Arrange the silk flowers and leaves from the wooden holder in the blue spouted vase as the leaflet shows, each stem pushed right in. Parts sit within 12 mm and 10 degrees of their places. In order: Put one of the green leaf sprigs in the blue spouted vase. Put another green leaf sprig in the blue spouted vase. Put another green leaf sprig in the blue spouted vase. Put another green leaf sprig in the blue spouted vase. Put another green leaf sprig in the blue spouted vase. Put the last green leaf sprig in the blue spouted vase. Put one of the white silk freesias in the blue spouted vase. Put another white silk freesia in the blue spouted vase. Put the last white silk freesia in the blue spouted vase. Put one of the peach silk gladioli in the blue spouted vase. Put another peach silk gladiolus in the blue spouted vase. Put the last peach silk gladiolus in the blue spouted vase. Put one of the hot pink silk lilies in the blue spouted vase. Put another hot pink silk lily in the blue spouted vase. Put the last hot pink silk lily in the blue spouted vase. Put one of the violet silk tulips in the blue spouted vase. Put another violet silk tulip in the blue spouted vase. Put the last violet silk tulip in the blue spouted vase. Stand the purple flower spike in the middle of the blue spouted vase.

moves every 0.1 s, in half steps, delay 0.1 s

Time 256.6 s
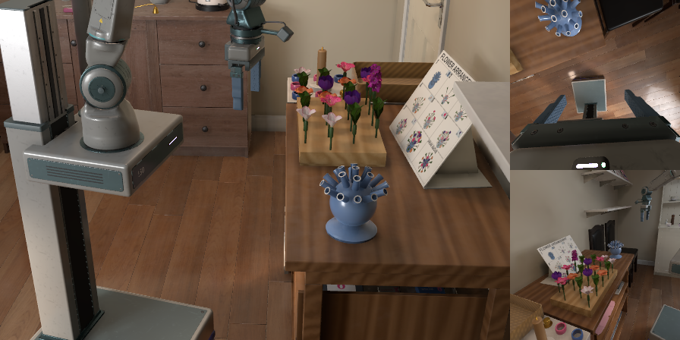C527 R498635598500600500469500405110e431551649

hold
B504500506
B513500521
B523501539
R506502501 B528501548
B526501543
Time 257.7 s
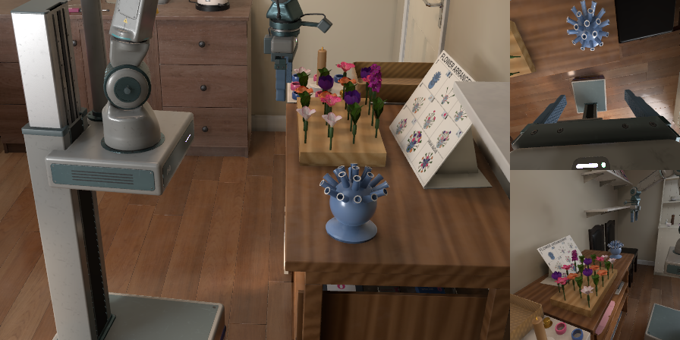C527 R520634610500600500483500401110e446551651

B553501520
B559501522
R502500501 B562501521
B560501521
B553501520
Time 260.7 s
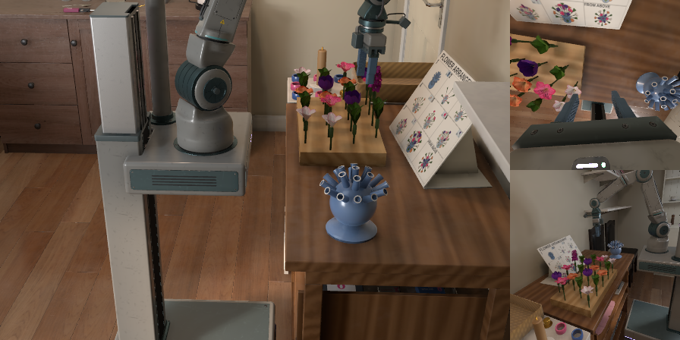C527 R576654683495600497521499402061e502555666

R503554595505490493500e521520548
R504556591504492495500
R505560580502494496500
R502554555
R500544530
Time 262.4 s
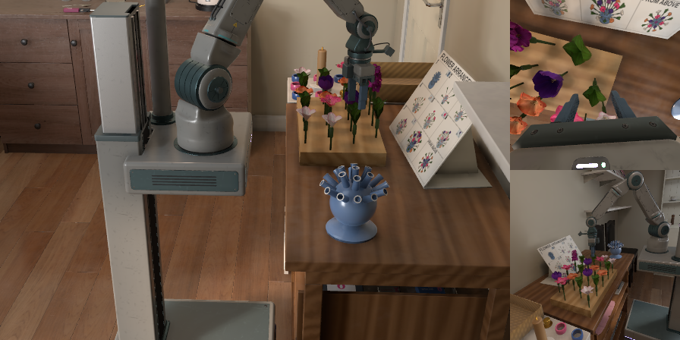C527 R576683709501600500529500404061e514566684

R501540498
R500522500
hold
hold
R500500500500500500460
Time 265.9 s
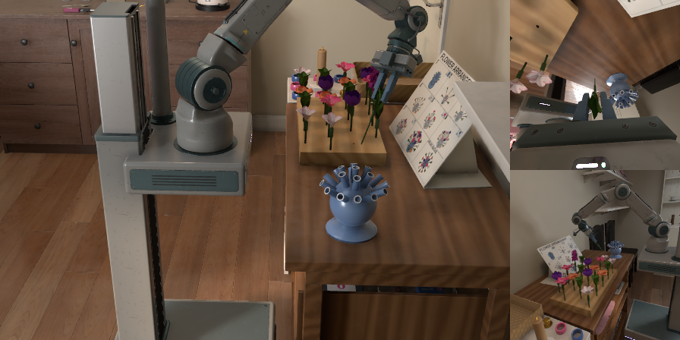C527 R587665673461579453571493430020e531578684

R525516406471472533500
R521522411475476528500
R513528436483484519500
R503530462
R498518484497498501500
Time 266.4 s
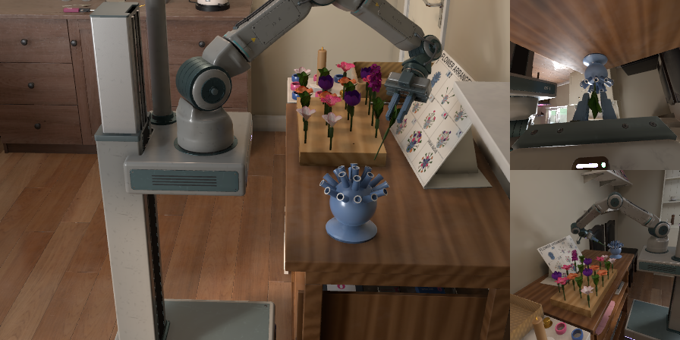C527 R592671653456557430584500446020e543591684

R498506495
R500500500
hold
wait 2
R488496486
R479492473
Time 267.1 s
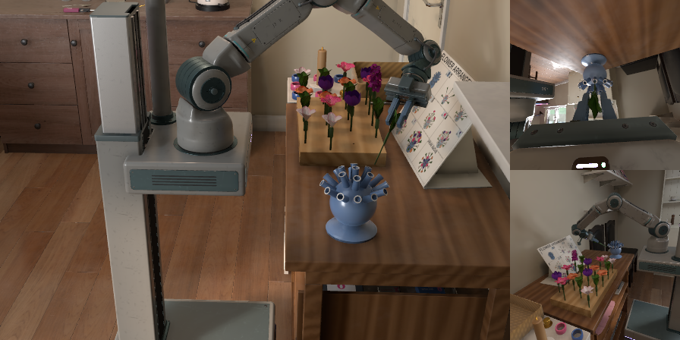C527 R592672652456556430585500447020e543593684

R475494467
R481500474
R485508478
R488514482
R488516482
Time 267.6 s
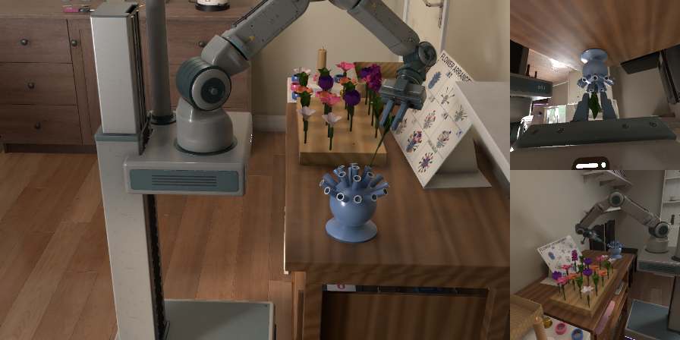C527 R587672645456556430585500447020e541588682

R489516480
R487516479
R485518478
R487516479
R488512482
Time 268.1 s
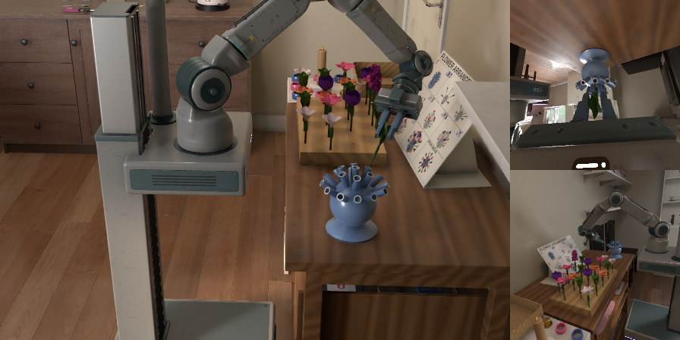C527 R583676640456556430585500447020e541588681

R493506491
R497502497
hold
hold
R498504495500500500540
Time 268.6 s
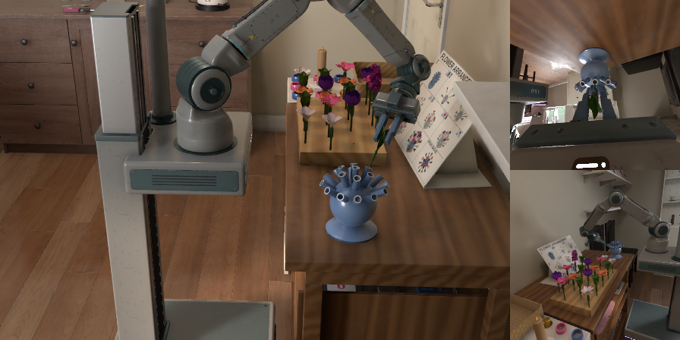C527 R582678638456556430585500447020e541587680

R498504495500500500540
R499500497500500500524
R499498502
hold
hold
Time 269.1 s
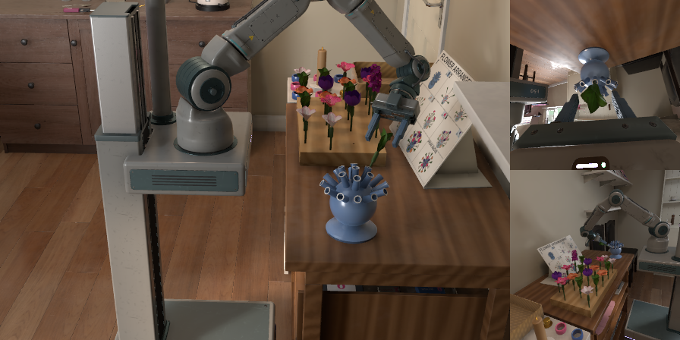C527 R582678637456556430585500447061e541587680

hold
hold
hold
R512486518
R524472536
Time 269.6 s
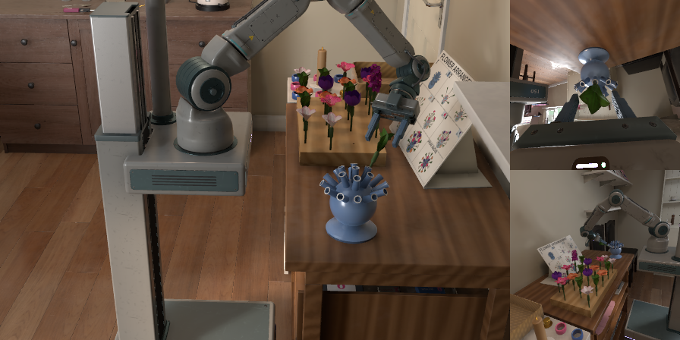C527 R582678637456556430585500447061e541587680

R530462552503500499500
R528462562509500499500
R519468578525498498500
R509478591542496494500
R502486592555494489500e464450478
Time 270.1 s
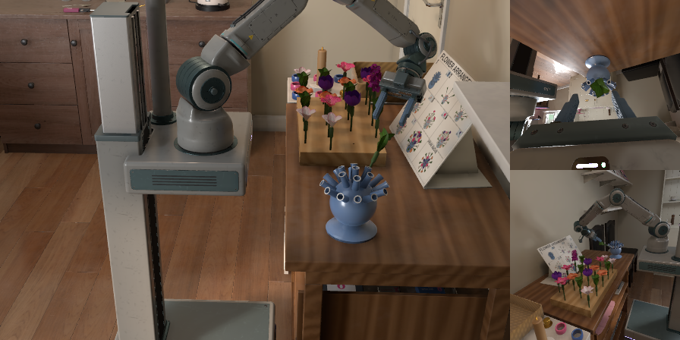C527 R588669654458565437585505448061e540586681

R501490588560492487500
R504492587561490485500
R509492585561488485500
R516494585560486482500
R517496586560486482500
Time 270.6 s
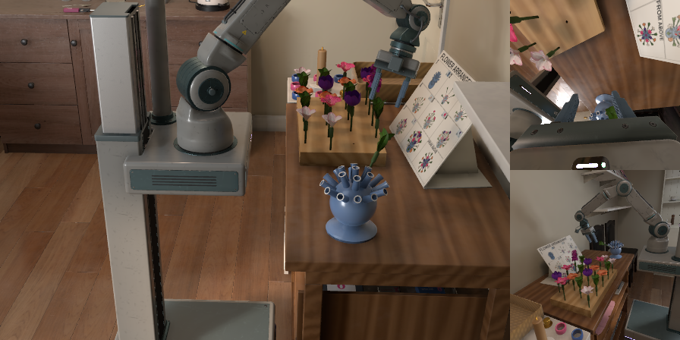C527 R590667678472593477591518463061e531573673

R515498587559484480500
R513500586558484477500
R512502588559484475500
R512506588557484474500
R510518587550486474500
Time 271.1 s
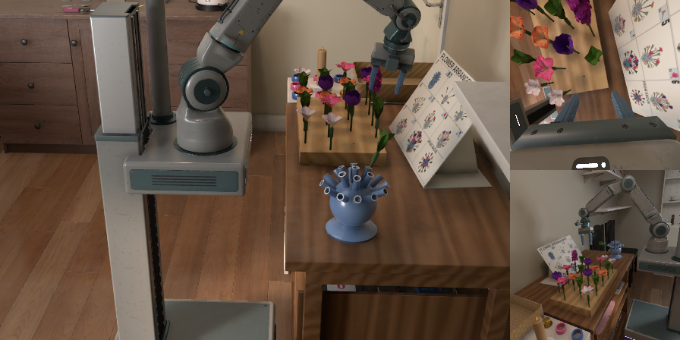C527 R593667701491596525598513487061e526567663

R508528586543488475500
R505536565529492484500
R503536538517496492500e523518497
R502524516e514512504
Re506504501
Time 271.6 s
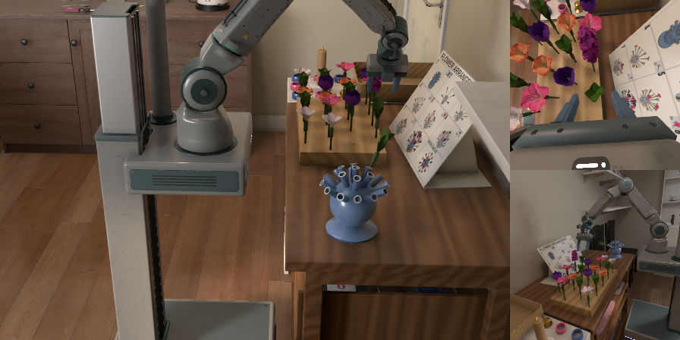C527 R595674718501587550600500497061e531570658

hold
hold
hold
hold
R498522504
R496544509498500499500
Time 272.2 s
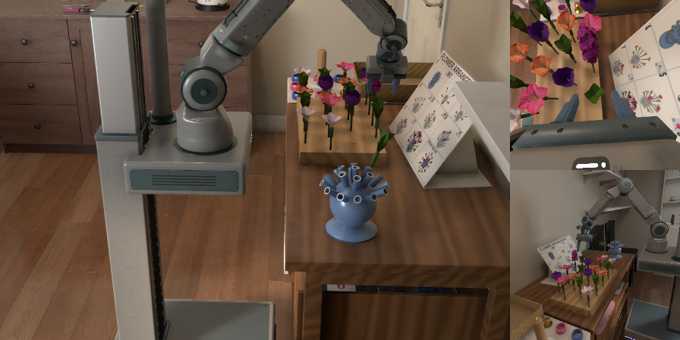C527 R595675718501586550600500497061e532571658

R499556513
R499550513
R501544509
R501534509
R500520504
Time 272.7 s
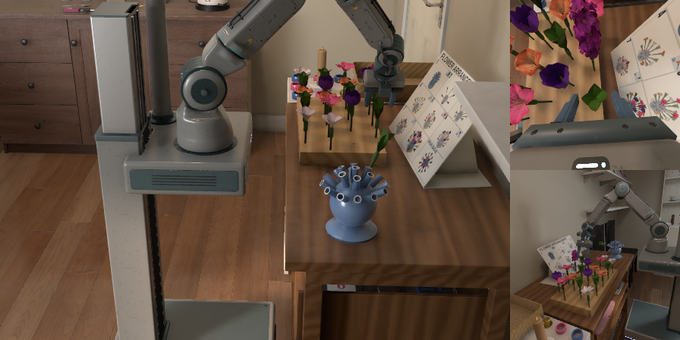C527 R595687721501587550600500497061e538576659

hold
R500500500
hold
R500500500500500500460
R498500499500500500460
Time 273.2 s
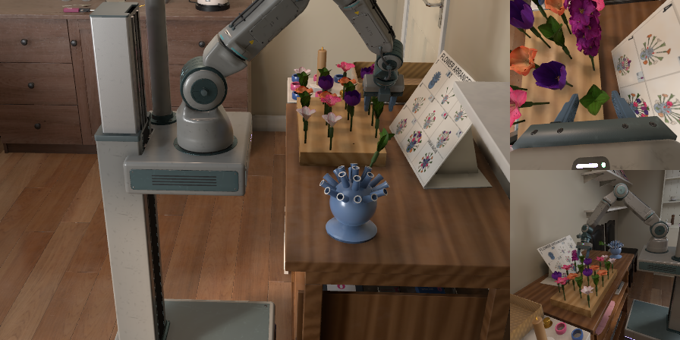C527 R595690721502587550600500497061e539578660

R500498500500502500460
R500500500499500502490
R500500500499500502490
R500500500500500500490
R498500499500500500490
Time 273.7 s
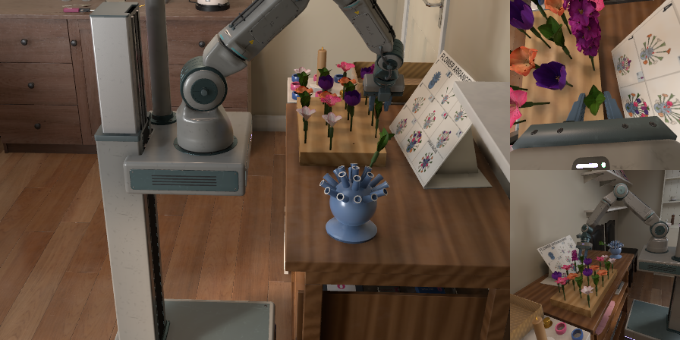C527 R595689721501587549600500496033e539578660

R500502500500500500490
R500502500500500500490
R500502500500500500490
R501502498500500500490
R501502498500500500490
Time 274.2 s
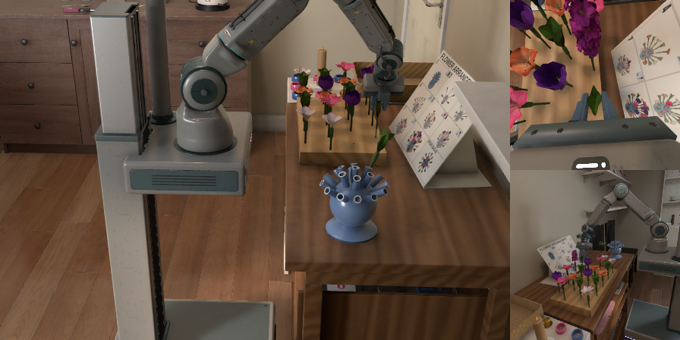C527 R595689721502587550600500496022e539578660

R500502500500500500490
R500502500499500502490
hold
hold
R498478499500500500500
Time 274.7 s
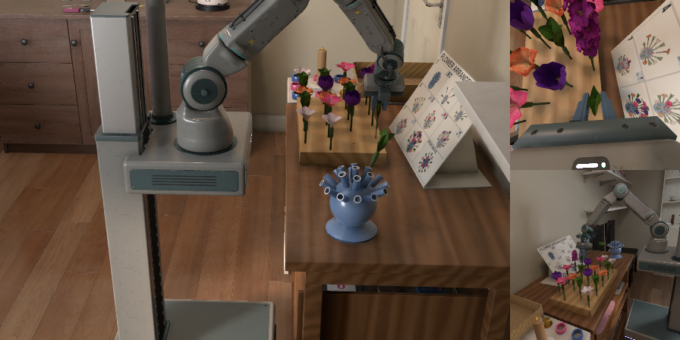C527 R595689721501587550600500496020e539578660

R499452497
R501432494
R502428486499502502500
R506430457499506508500
R508434425495510515500
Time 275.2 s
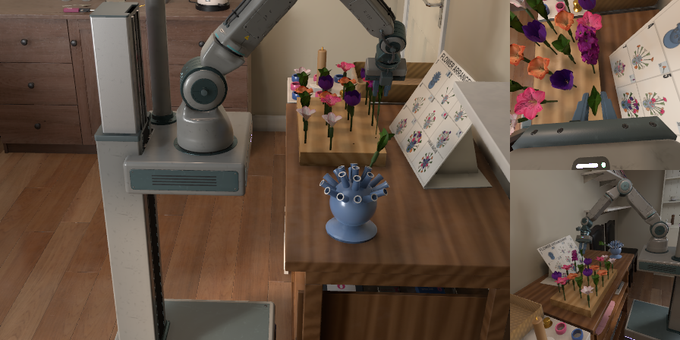C527 R595675719501587549600501495020e533572659

R509442404492518525500
R506450396489528535500
R505456393484536541500
R502460390481540544500
R501462387479540543500e509506495
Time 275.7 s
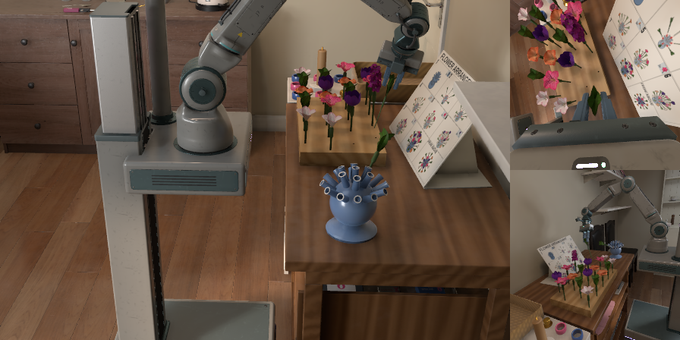C527 R597661693488590542592526470020e528567653

R497466385475542542500
R497470385472542540500
R499476382468542539500
R502484379465542535500
R507492379462540532500
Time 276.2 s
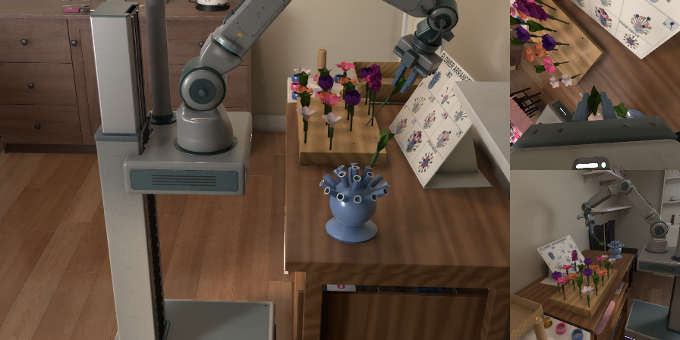C527 R596652662469591528559542431020e531570651

R514502382458540527500
R522512383457540525500
R530520385456542520500
R538526388459542515500
R543532395465538506500
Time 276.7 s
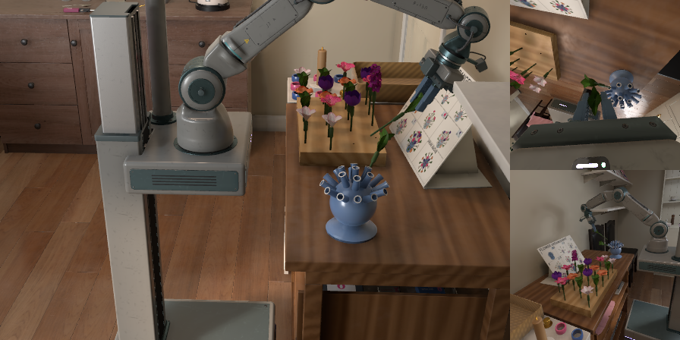C527 R601654631456589509519519404020e543581647

R547538401473532502500
R546546404481524498500
R541552411487516499500
R525548437492508499500
R511542464
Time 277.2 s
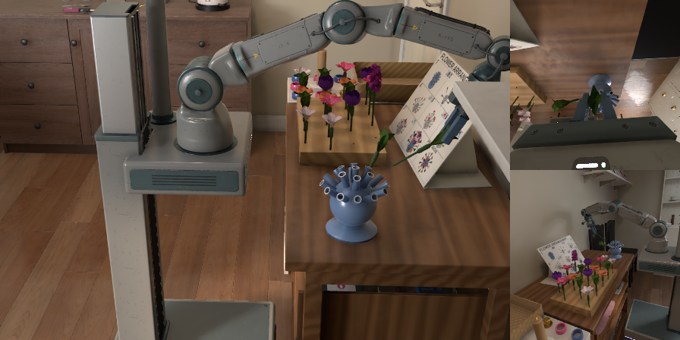C527 R613665607455589502496500400020e555602636

R502524486
hold
hold
hold
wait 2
R487510501
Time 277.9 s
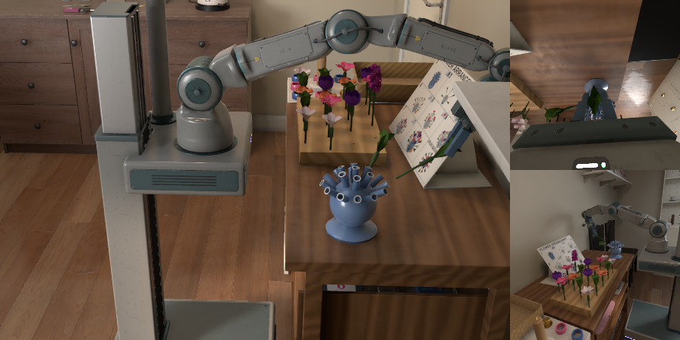C527 R613670604456590501496499400020e557607633

R473520502
R473524502
R481522503
R482520501
R478516501
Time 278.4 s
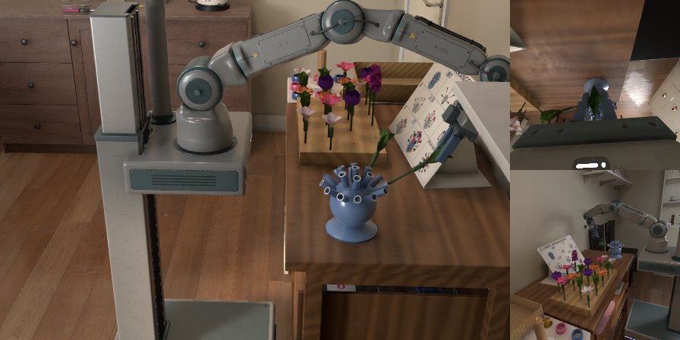C527 R608674604456590501496499400020e555601635

R473514502e490480513
R473516502e492480514
R475516502
R480512502
R487508501
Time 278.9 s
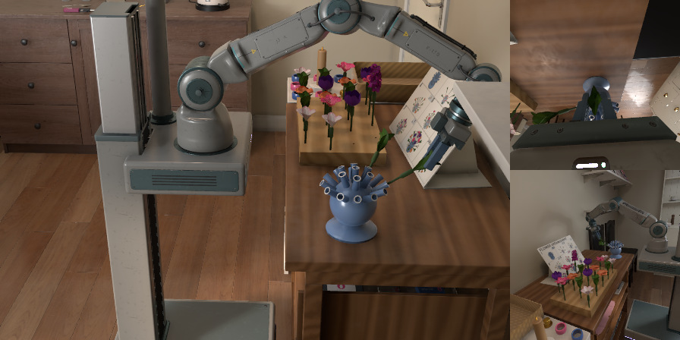C527 R602679604456590501496499400020e553596638

hold
hold
R494504499502502501540
hold
hold
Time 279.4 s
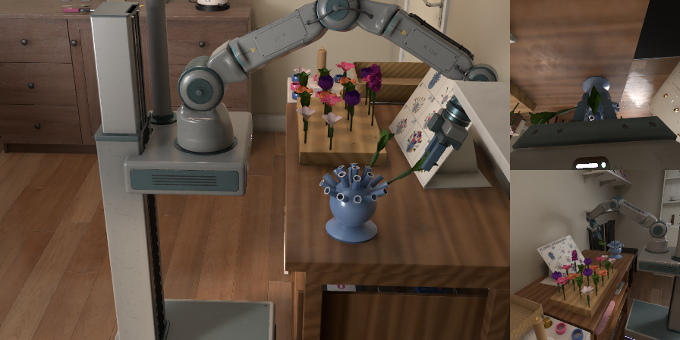C527 R601679604457590501496499400020e552595638

hold
hold
R500500500
hold
hold
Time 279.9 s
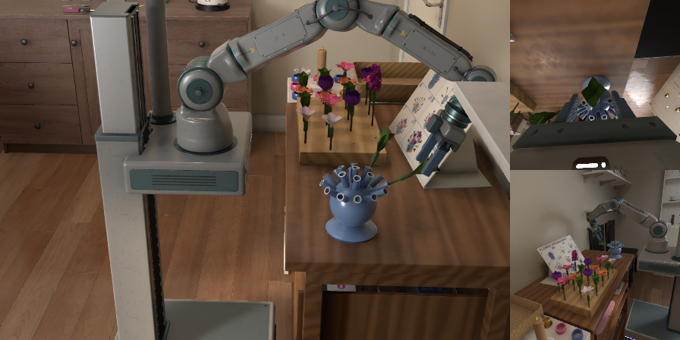C527 R600680604456590502496500400060e552595638

R516482498
R533462499
R540452502
R534450512
R518448538498500499500
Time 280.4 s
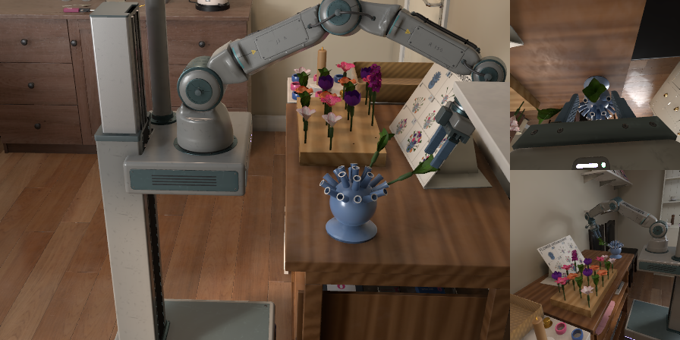C527 R606673604456590502495500400060e554598637

R499450567497502497500
R485454590494504493500
R476462596492504492500
R472468599490506489500
R472472599488506486500
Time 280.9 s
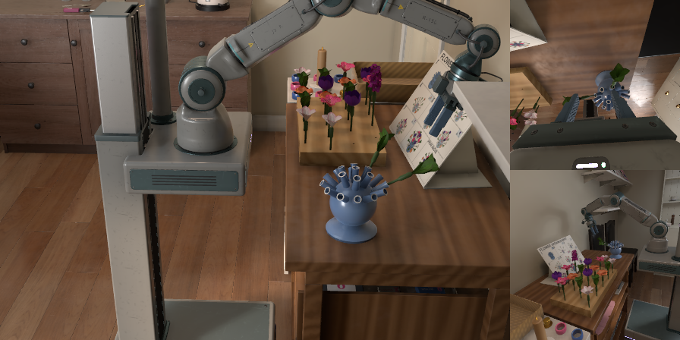C527 R606661622460592499493496400060e548587647

R470474600488508482500
R470480600489508480500
R472482601487508479500
R473486602487508479500e432458556
R473490604490508478500e434464552
